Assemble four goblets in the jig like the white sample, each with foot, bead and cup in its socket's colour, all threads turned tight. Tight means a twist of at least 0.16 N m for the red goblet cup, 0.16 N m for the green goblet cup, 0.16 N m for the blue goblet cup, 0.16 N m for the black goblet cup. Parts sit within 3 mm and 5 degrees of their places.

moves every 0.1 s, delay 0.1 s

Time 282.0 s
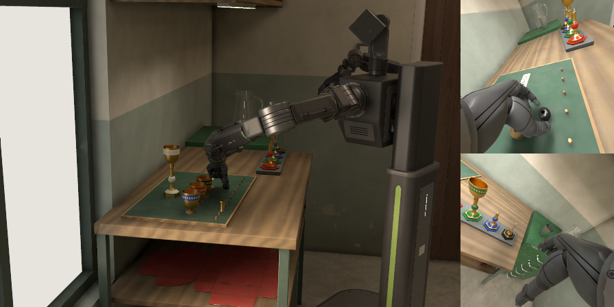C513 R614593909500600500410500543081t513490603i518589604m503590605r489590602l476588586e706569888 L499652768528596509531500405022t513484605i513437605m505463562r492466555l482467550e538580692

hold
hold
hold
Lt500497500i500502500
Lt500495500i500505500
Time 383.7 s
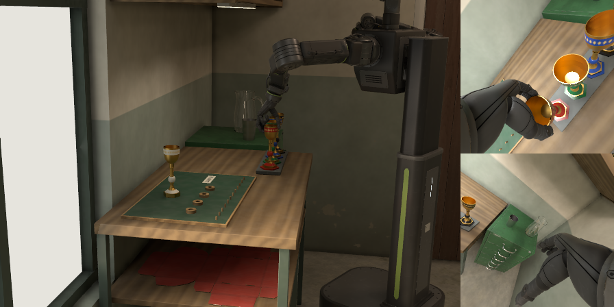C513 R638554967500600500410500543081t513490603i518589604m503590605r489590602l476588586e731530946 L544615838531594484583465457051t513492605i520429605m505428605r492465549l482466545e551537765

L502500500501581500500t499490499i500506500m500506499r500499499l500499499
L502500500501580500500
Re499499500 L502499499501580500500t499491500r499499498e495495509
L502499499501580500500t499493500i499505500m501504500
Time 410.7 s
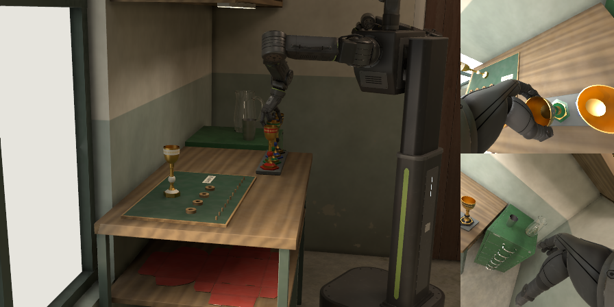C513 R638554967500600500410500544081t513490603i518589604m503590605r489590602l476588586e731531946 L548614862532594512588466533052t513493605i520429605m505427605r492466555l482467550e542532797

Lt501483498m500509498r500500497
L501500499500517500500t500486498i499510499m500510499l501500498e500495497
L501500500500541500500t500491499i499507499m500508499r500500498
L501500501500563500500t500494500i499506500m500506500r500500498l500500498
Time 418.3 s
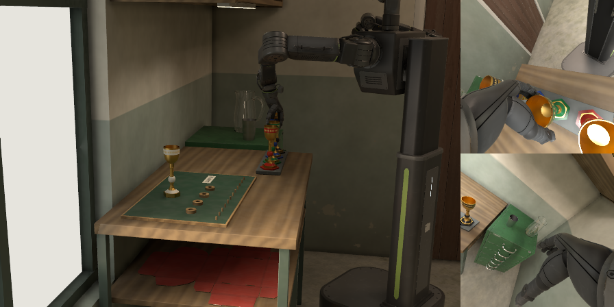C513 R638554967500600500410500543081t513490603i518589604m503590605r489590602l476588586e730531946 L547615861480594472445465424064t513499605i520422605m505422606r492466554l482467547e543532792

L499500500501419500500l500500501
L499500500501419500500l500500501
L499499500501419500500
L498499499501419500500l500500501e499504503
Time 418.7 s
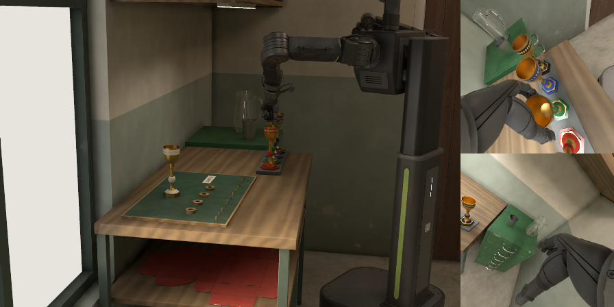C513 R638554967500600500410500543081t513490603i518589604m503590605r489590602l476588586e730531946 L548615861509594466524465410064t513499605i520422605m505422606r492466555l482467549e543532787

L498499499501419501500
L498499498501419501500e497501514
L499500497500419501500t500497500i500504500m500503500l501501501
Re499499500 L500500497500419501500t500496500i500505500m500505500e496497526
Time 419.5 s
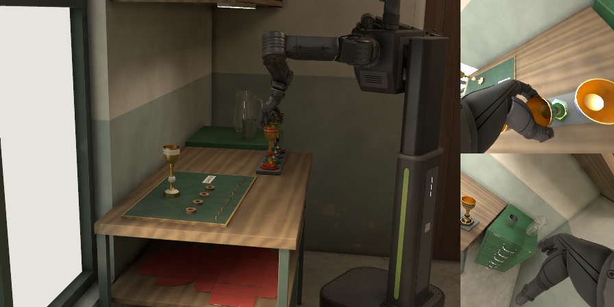C513 R638554967500600500410500544081t513490603i518589604m503590605r489590602l476588586e730531946 L548615861533594511589465528054t513494605i520429605m505428606r492466556l482468550e542532795

L500499498499497500500t501491500i500504500m500504499r500500499l500500499
Lt502481498i499509499m500509498r500500497l500500498
Lt502478497i499511499m500511498l501500498
Lt502483498i499509499m500510498l501500498
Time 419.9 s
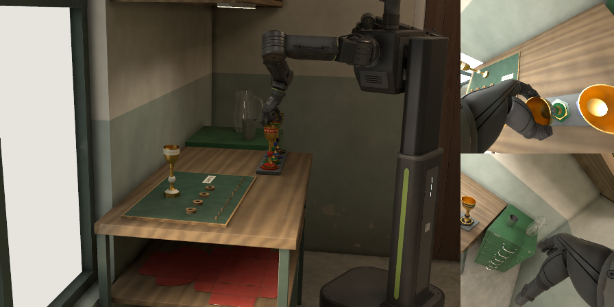C513 R638554967500600500410500544081t513490603i518589604m503590605r489590602l476588586e731531946 L548615861532594512588466533049t513491605i520430605m505428605r492466554l482467549e542531797

L501499499500501500500t501486499m500510499r500500498l501500498
L501499500500517500500t501492500i499507500m500507500r500500498l500500498
L501500500500541499500t500495500i499505500m500506500r500500498l500500498e501495490
L501500501500563499500t499496500i500504500m500504500r500500498l500500498
L501500501501575499500m500505499r500499498l500499499e503502479
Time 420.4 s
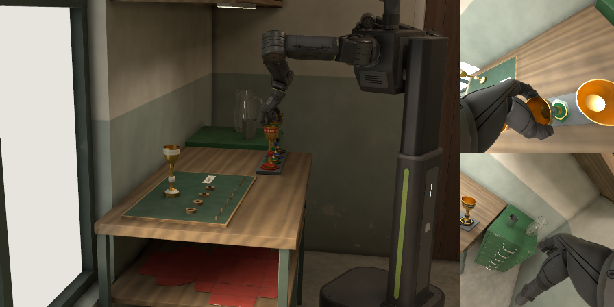C513 R638554967500600500410500543081t513490603i518589604m503590605r489590602l476588586e731531946 L548615861533594507592466520050t514492605i520430605m505429606r492467551l482467546e542531796

L502499501501579500500t498492499i500505500m500506499
L502499500501580500500t499489499i499506500m500507499r500499499l500499499e503508475
L502499500501580500500r500499499
L502500499501581500500t498491499m500506499r500499498l500499499
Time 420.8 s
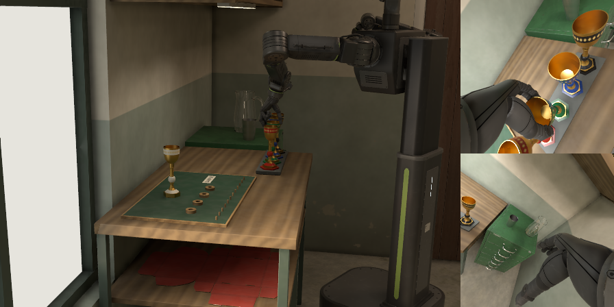C513 R638554967500600500410500543081t513490603i518589604m503590605r489590602l476588586e731531946 L548615861528594479577465446050t514492605i520430605m505429605r492466549l482466545e543531790

L502500499501581500500t498493500i499505500m500505500l500499499
L502500499501580500500t498494500i500504500m501504500
L502499499501580500500t498494500r500499500
L502500498500580499500r500500501l500500501
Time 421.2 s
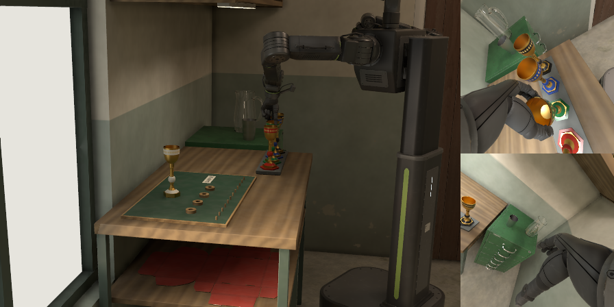C513 R638554967500600500410500544081t513490603i518589604m503590605r489590602l476588586e731530946 L548615861502594465507465407050t513493605i520430605m505429605r492465548l482465543e543532787

Re499500501 L502500498500581499500t498491499i499505499m500506499e497503518
L502500497500581499500t499490499r499500500
L502499497500581499500i499505500r499499499l500500499
L501499497500580499500t499492499i499504500m500505499e497505524
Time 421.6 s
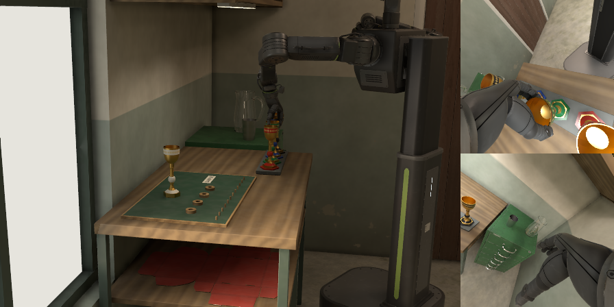C513 R638554967500600500410500544081t513490603i518589604m503590605r489590602l476588586e731530946 L547615861475594476432465435050t513492605i520431605m505429605r492465548l482465544e543533791

L501499497499580500500t498494500m500504500e498499527
L500499497499580500500t498496500i500503500l501500500e498496527
L500499498499564500500t499498500i500502500m500502500
L501499499499541500500t500499500i500499500m500499500l500500501
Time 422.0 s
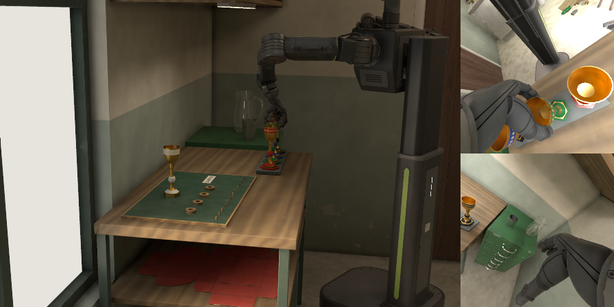C513 R638554967500600500410500544081t513490603i518589604m503590605r489590602l476588586e731530946 L547615861466594504407466510051t513493605i520430605m505429605r491464548l482465543e542533798

L501500500500503500500t501500500e501498504
L501500500500466501500t500501500i500498500m500498500e500499496
L501500500500439501500t500502500i500498500m500498500
L500499501500425500500t500504500i500496500m500496500e502498482
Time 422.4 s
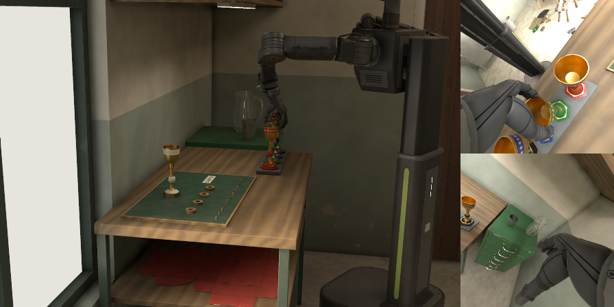C513 R638554967500600500410500544081t513490603i518589604m503590605r489590602l476588586e731531946 L547615861468594511411466530054t513494605i520428605m505427606r491464548l481465544e542533800

L500500501500421500500t500506500i500494500m500495500r500501503l500500501
L500499501501419499500m500497500l501502503
L500498501501419499500t500502500i500498500r500502505l501501503
L499499501501419499500r500500503
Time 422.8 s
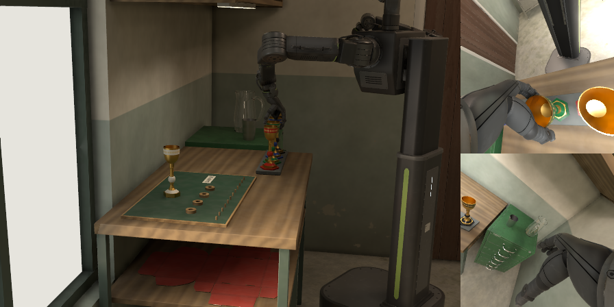C513 R638554967500600500410500543081t513490603i518589604m503590605r489590602l476588586e730531946 L547615861469594483418465455064t513499605i520422605m505422606r491465550l481466545e542532794

L499500500501419500500r500500503l500500501e502500483
L499500500501419500500l500500501
L499499500501420500500l500500501
L499500500501419500500r500500501l500500501
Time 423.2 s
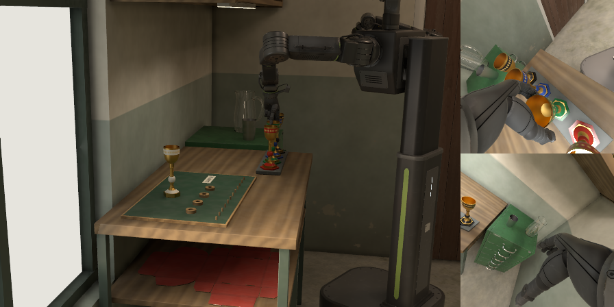C513 R638554967500600500410500544081t513490603i518589604m503590605r489590602l476588586e731530946 L547615861494593465483465408065t513499605i520422605m505422606r491465554l482466548e543532788

L498499499501419500500l500500501e500504499
L498499499501419501500
L498499498501419501500r500501501l501500501
Re499500500 L499500498500419501500i500501500m500501500l501501501e497503517
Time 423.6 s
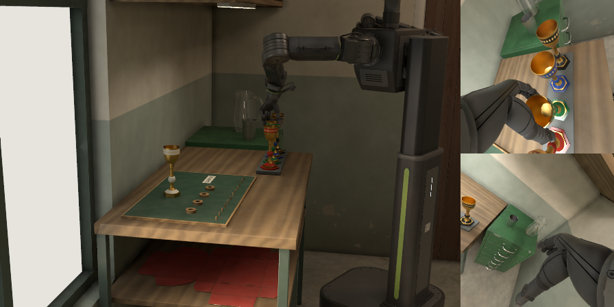C513 R638554967500600500410500544081t513490603i518589604m503590605r489590602l476588586e731530946 L548615861520593471552465422065t513499605i520422605m505422606r491465555l481466549e543533787

L499500497500419501500t500495500i500505500m500505500e497501523
L500500497500420501500i500505500e496491529
L500499497499436501500i500505500m500505500e497488525
L501499498499460501500t499496500i500504500m500504500
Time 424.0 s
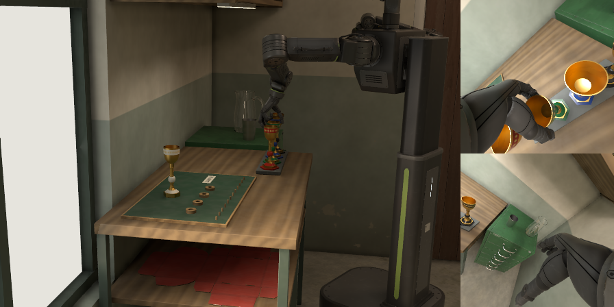C513 R638554967500600500410500543081t513490603i518589604m503590605r489590602l476588586e731531946 L548615861535594501594465501057t513496605i520426605m505426606r491466556l482467550e542534792

L501500498t500495500m500502499
Lt500486499i499507500m500506499r500500498l500499498
Lt502476497i499511500m500511498l501500498
Lt502479497r500500497l501500498
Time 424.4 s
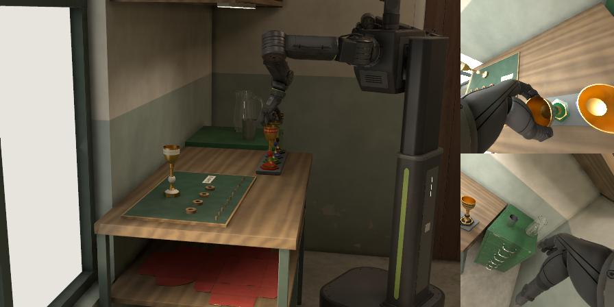C513 R638554967500600500410500544081t513490603i518589604m503590605r489590602l476588586e731531946 L548615861532594512588466533052t512492605i520429605m505428605r491466555l482467549e542531797

Lt502483498i499511499l501500498
L501499499500507499500t501488499i499509499m500509499r500500498
L501499500500529499500t501491499i499507499m500508499r500500498l500500498
L501499501500552499500t500493500i499506500m500506500r500500498l500500498e501495486
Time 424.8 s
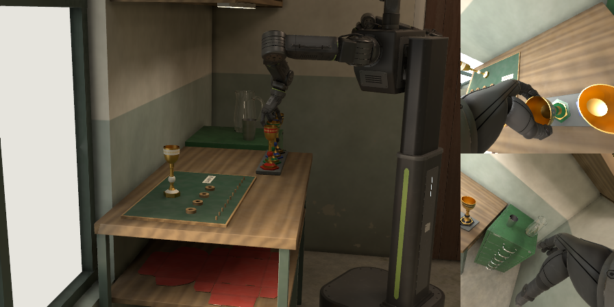C513 R638554967500600500410500544081t513490603i518589604m503590605r489590602l476588586e731531946 L548615861532594511588466532050t513491605i520429605m505428605r491467552l483467547e542531797

L501500501501570500500t499495500i499505500m500505500r500500498
L501499501501577500500i499504500m500504500r500499498l500499499e503501477
L502500500501580500500t498493500i500505500m500505499e504509476
L502499500500581500500t498491499i500506500m500506499l500499499
